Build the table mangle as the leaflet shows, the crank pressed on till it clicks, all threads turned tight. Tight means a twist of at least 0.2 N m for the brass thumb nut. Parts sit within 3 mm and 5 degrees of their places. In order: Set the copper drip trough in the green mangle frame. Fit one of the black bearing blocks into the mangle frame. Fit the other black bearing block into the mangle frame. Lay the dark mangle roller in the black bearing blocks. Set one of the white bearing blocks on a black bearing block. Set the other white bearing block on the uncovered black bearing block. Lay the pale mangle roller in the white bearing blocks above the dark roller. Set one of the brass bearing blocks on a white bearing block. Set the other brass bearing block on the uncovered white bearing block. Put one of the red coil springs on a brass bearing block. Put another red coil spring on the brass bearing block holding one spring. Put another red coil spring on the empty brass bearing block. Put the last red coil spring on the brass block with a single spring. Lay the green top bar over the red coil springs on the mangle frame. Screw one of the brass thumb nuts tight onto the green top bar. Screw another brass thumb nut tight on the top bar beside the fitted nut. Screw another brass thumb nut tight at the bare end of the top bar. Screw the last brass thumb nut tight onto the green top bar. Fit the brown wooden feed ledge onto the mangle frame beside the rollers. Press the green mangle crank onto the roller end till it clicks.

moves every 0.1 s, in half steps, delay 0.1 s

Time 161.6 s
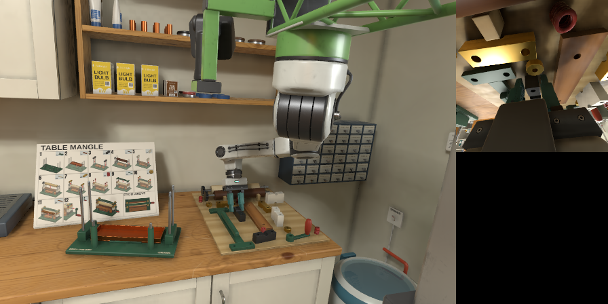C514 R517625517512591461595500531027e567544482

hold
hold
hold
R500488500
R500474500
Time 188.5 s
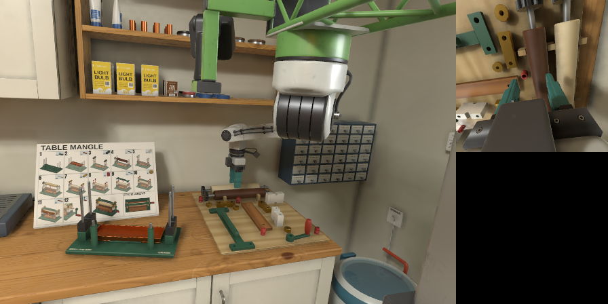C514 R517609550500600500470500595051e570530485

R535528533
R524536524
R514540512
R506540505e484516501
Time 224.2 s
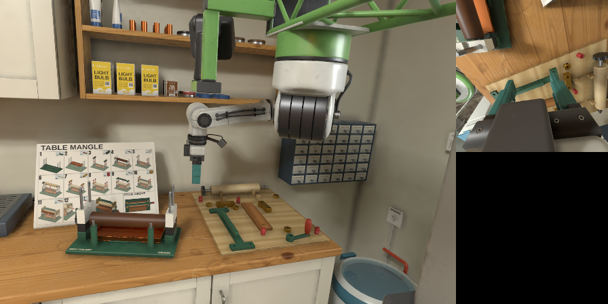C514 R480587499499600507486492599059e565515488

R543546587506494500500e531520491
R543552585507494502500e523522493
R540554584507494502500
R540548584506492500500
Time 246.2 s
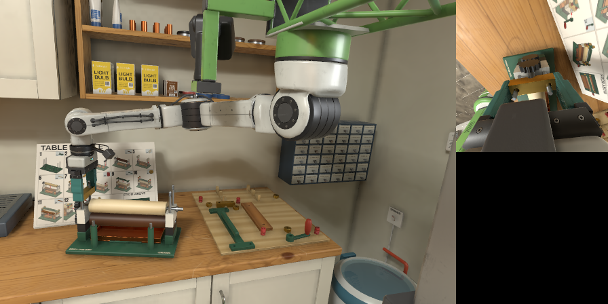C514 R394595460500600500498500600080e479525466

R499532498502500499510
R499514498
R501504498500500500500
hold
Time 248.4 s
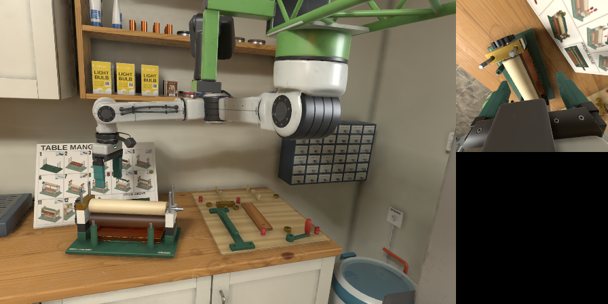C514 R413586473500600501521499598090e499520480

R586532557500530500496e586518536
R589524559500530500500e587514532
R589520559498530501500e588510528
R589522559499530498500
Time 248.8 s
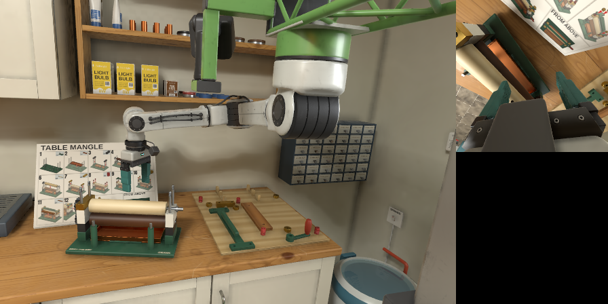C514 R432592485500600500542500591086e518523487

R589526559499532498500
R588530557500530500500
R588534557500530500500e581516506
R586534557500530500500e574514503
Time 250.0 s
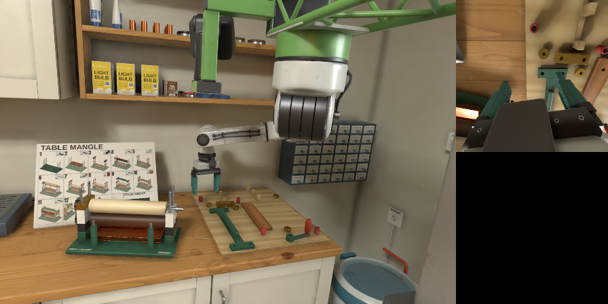C514 R489608523500600500590500544086e565533486

R583524554499530498500
R572522545499524498500
R555520536500518500500
R532512522502512499500
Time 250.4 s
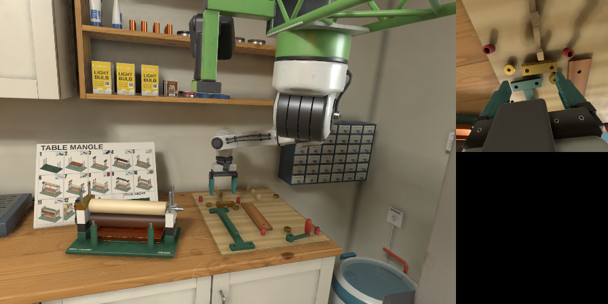C514 R504613533500600499596500527086e571535483

hold
hold
hold
hold
hold
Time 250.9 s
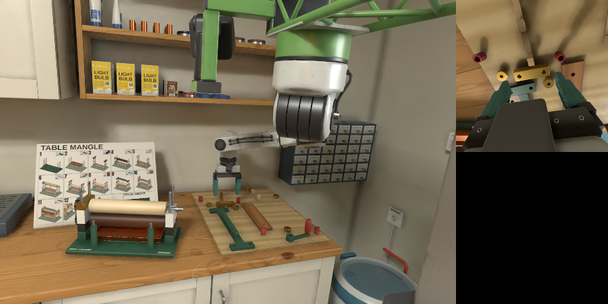C514 R506614534501600500597499524086e572535483

R498498501
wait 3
R499502498
R499506498
R499514498
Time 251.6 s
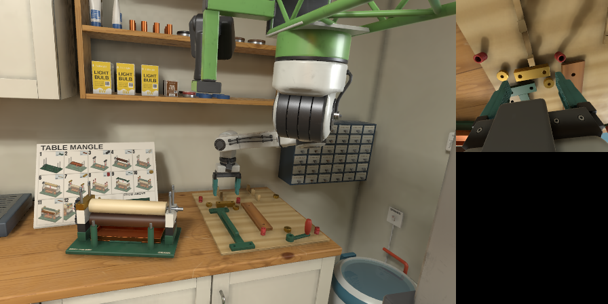C514 R505614534501600500597499525086e572535483

R500520500501498502500
R500528500e496510499
R502532499
R501532498
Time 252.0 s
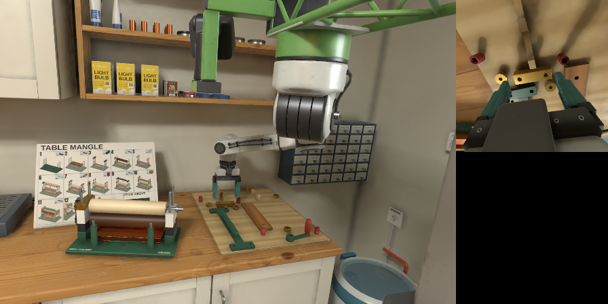C514 R505619534500600500597500525086e571538483

R499530498
R500526500
R500522500
R500512500
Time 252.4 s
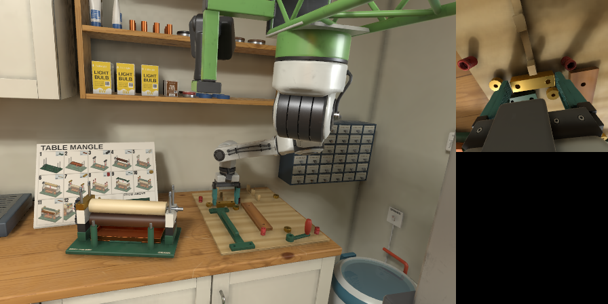C514 R505625533500600500597500525086e570541482

hold
hold
R500498500498500501483
hold
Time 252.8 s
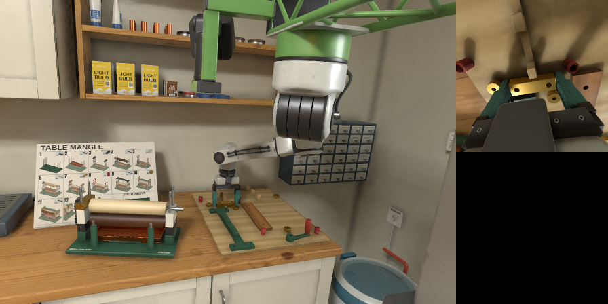C514 R505626533500600500597500525086e569542482

R500500500500500500500
hold
hold
hold
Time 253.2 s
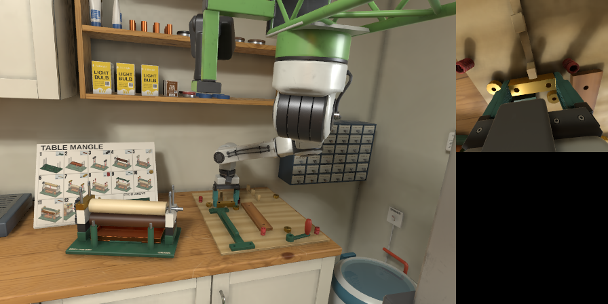C514 R505627534500600500597500525080e569542482

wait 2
R499486498
R499472498
R499446498e512468507
R496426495500496500500e517456507
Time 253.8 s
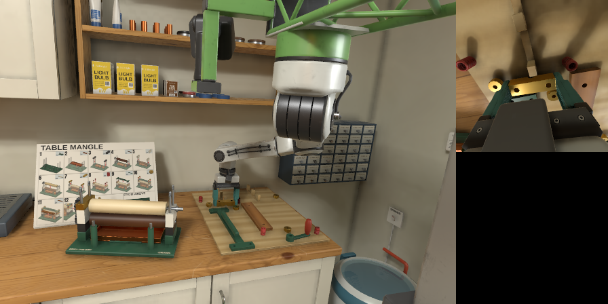C514 R505623533500600500597500525080e571539482

R490420482500490500500e517456507
R479430467500482500500e511462507
R468448451500472500500
R460464439500466500500
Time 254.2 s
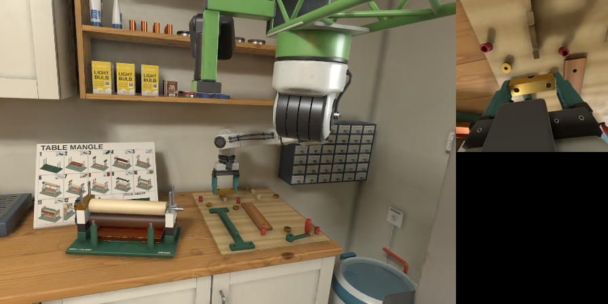C514 R502608528500600500594500535080e574531483

R456468432500462500500
R454464431500460500500
R453452429498460499500e485470511
R453444429498462499500e481464512
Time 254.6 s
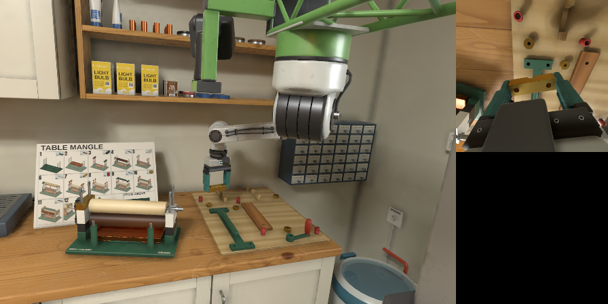C514 R493601514500600500580500560080e572527485

R454440431500462500500e479462513
R454442431500460500500e474468512
R455446428500460500500e472466513
R453448429500460500500
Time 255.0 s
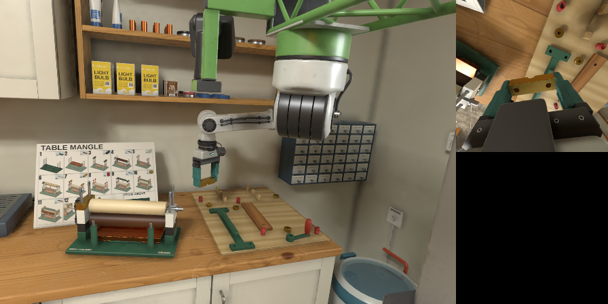C514 R483588499500600500560500580080e567519487

R455456428498460501500
R454458431498462501500
R456464430500462500500
R453468429500460500500
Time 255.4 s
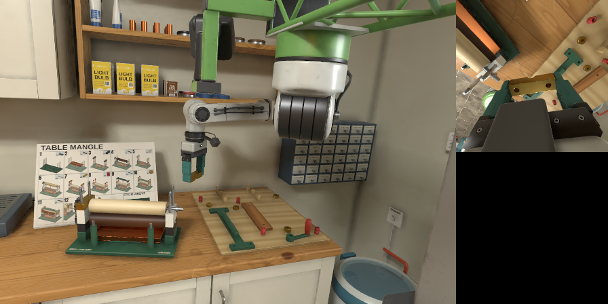C514 R473579484500600500534500594080e558515490

R454470431500462500500
R457470436500464500500e444476507
R467476445500468500500
R473480458500476500500
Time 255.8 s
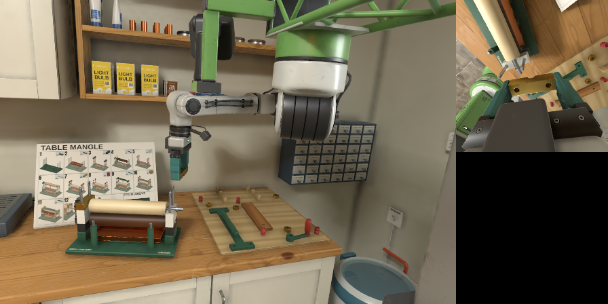C514 R464573470500600501507499600080e546511491

R484488474498486501500
R491492486
R497496497500498500500
hold
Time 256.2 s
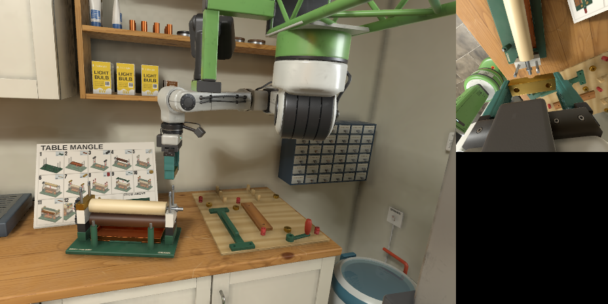C514 R461572465500600500498500600080e542510491

R500498500
hold
hold
R503516489
R506532479
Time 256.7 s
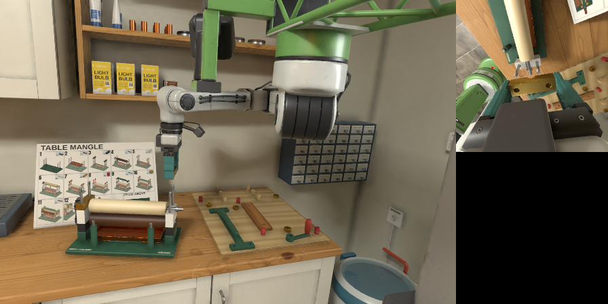C514 R461572465500600500497500600080e542511491

R505538482
R501534491
R501530498
R502528499
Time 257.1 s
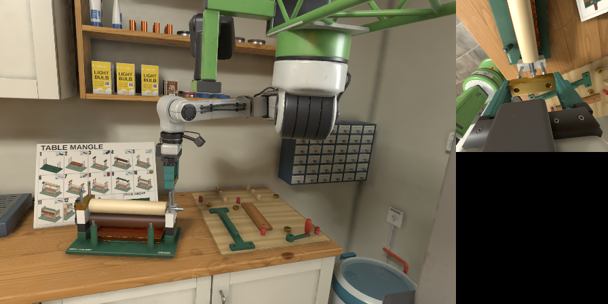C514 R461580462500600500497500600080e542516491

R500528500
R499526498e500510500
R499514498
hold
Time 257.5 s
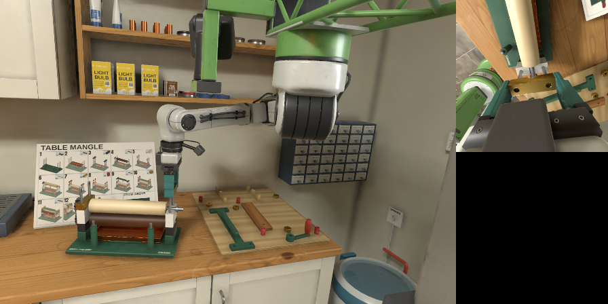C514 R461586461500600500497500600080e542519491

hold
R500508500
R500522500
R500542500
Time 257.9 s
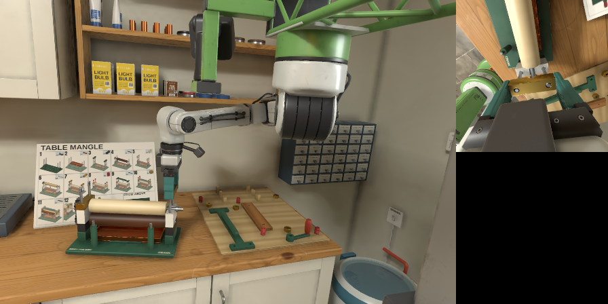C514 R461588461500600500497500600080e542521491

R502552499
R502546499
R500532500500500500510
R500516500
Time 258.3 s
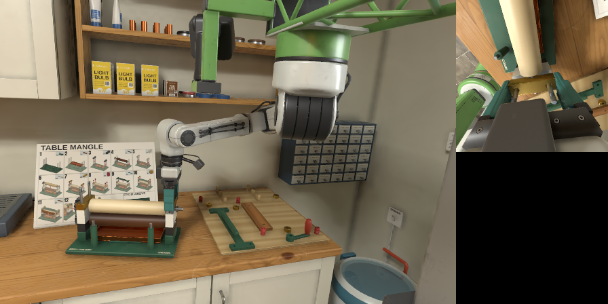C514 R461598462500600500497500600080e542527490

hold
hold
hold
hold
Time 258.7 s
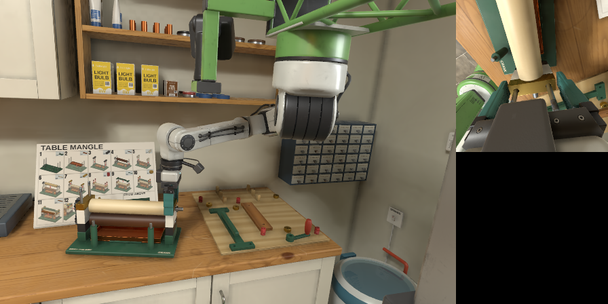C514 R461599462500600500497500600090e542528490

R499488498
R499474498
R500452500e502464506
R502432501
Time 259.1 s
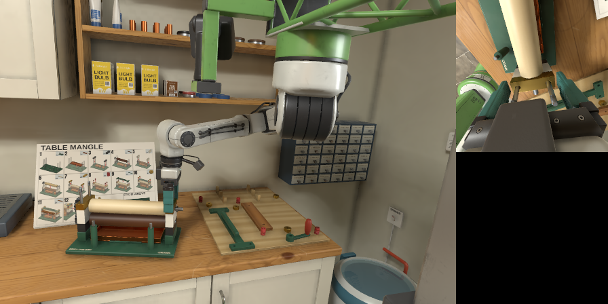C514 R461594461500600500497500600090e542524490

R501414504
R502410508500500500460
R506428525500500500460
R510456545500500500460
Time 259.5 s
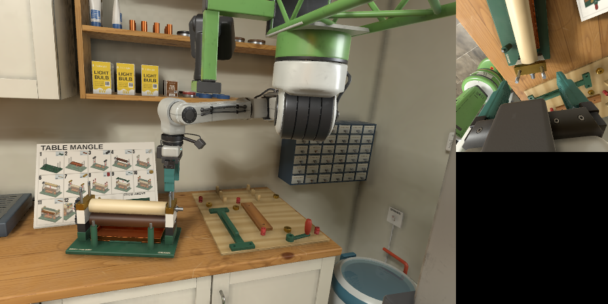C514 R462577464500600500497500600090e544514491

R515490569e531484499
R517516585
R520534594
R520544594
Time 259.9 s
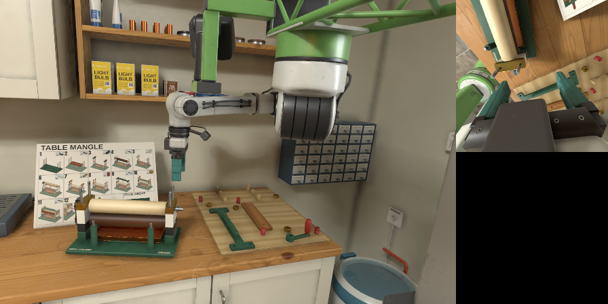C514 R465578481500600500497500600088e551514491

R520552592500500500460
R519558588500500500460e511528496
R517562585502500499464e505528496
R517564583e503528497
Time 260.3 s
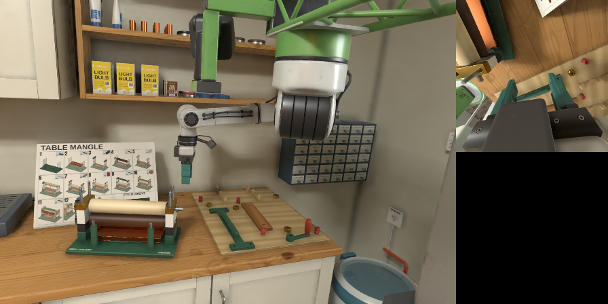C514 R469590500500600499497501600052e554520490

R517566583e497532497
R517560585e493534496
R517550589e485522498
R518544593
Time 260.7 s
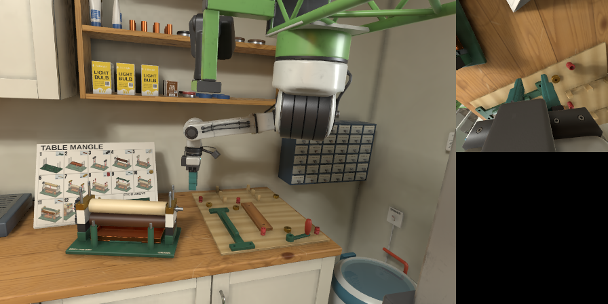C514 R473603518500600500497500600034e552526489

R520538592
R518536586
R515534575
R512528559
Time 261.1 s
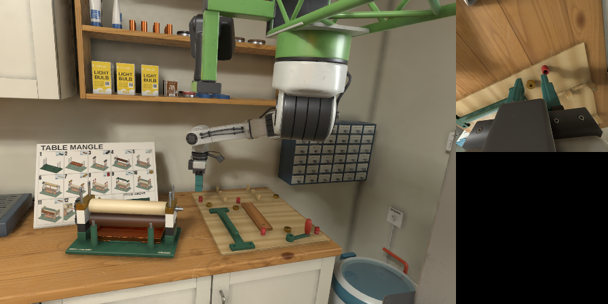C514 R477612537500600500497500600034e545531489

R506516532
Re492496500
R498500501
hold
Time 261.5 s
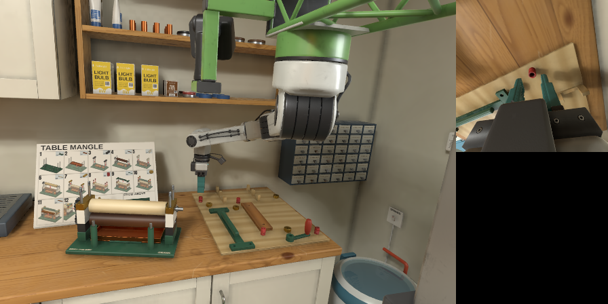C514 R478614541500600500497500600034e542532489

hold
hold
R500500500
R500504500
R500512500
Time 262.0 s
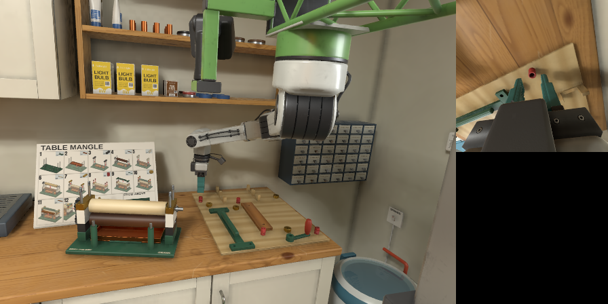C514 R478614541500600500497500600034e542532489

R500518500
R500526500
R501530498499500502500
R501532498
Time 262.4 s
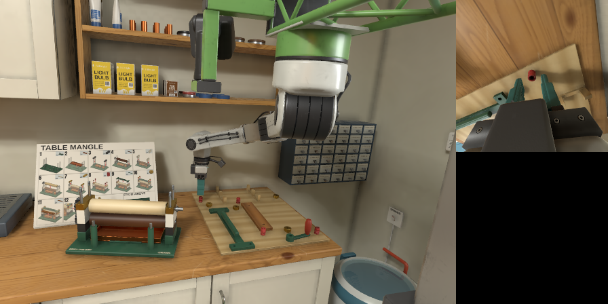C514 R478619541500600500497500600034e541535488

R500530500500500500500
R500528500
R500522500
R500512500
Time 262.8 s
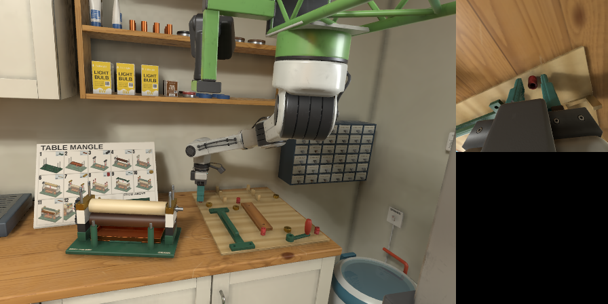C514 R478625541500600500497500600034e539539487

hold
hold
R502498499500500500474
hold
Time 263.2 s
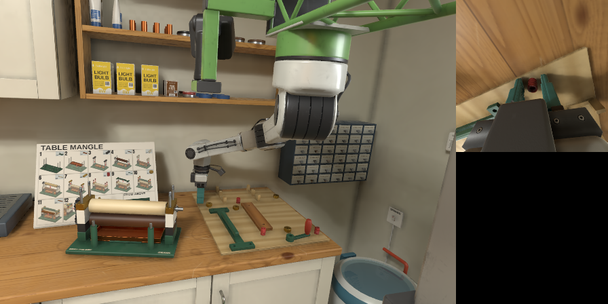C514 R478626541500600500497500600034e539539487

hold
hold
hold
hold
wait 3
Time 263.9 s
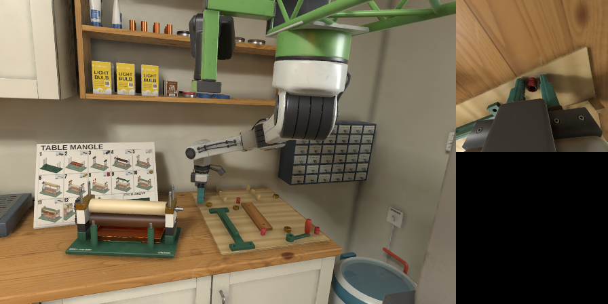C514 R478626541500600500497500600023e539539487

hold
hold
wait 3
R500488500
R498474499e508480506
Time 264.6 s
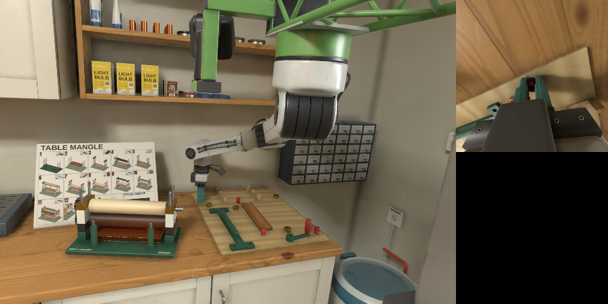C514 R478626541500600500497500600016e539539487

R491456492e511470509
R483444484e511466509
R465440469
R449442455
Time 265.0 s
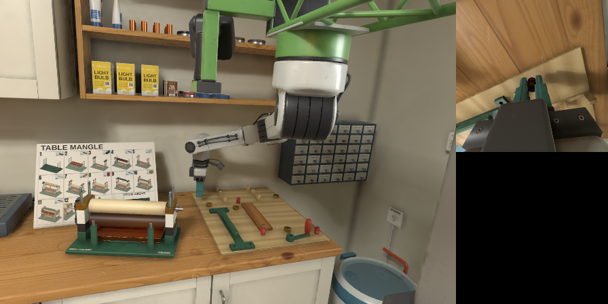C514 R475616539500600500497500600016e541532489

R431452439
R425460433e470480503
R422464430e461480502
R422464430e456480501
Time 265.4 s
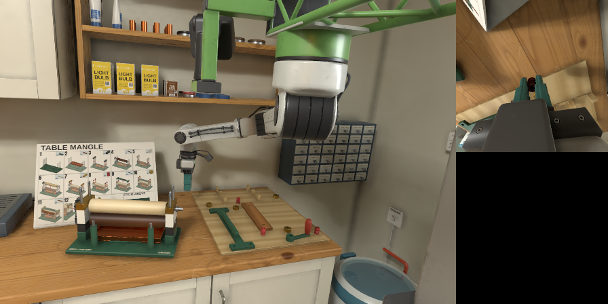C514 R461607526500600500497500600016e536528490

R420466428
R420472428
R420482430
R420494428e435498486
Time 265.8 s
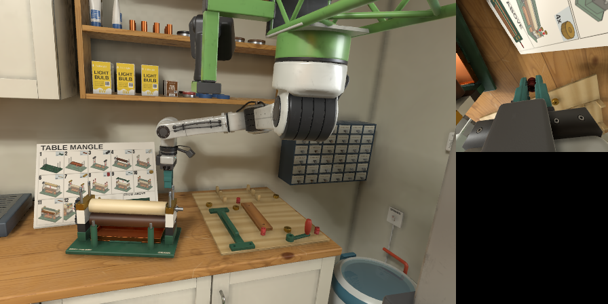C514 R444600511500600500497500600016e524526488

R420502428e430502482
R420500430e433500479
R425490433e435496478
R428472436e437488478
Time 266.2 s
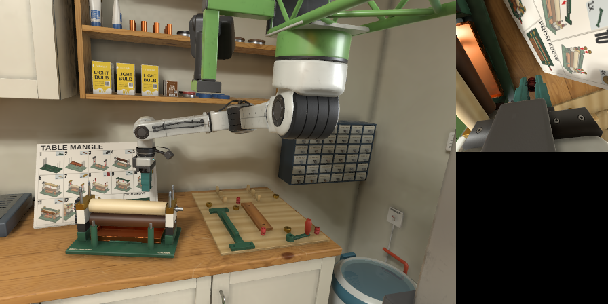C514 R429600498500600500497500600016e513526485

R431450438e439478477
R432436441e442468476
R434432441e439464473
R434432441e440464468
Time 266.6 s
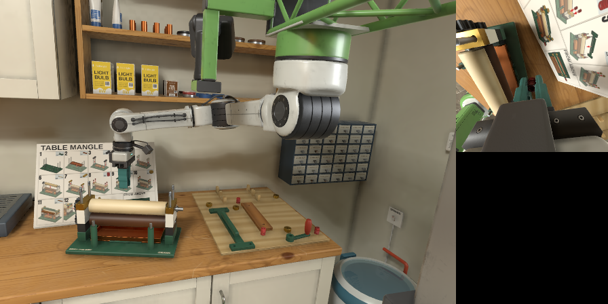C514 R412589483500600500497500600016e496520479

R434434441e438468462
R437438444e437470459
R446450454e451472463
R460462464
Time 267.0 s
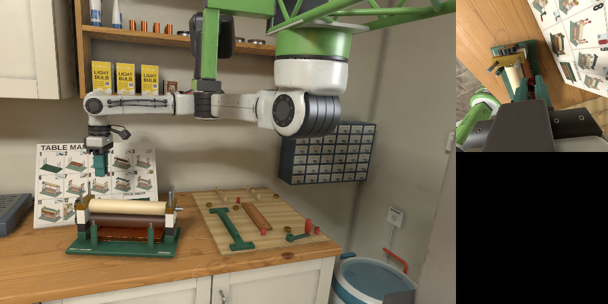C514 R398576471500600500497500600016e483513471

R477476480
R488484489
hold
hold
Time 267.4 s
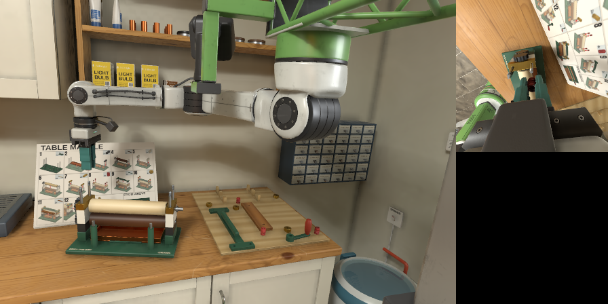C514 R394571467500600500497500600016e480512468

hold
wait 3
R502500499
hold
hold
